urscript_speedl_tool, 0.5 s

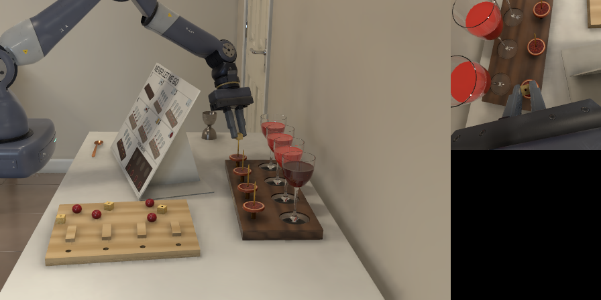R 47 409 1415, 24 87 -43, -88 1 -48, 17. Base. Camera 1348, 1 31 95, 100 -3 0

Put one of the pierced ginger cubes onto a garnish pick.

speedl(in_tool([-0.037, 0.002, 0.066, 0.00, 0.00, 0.00]), a=5)
rq_move(232)
set_base([0.000, 0.000, 0.000])
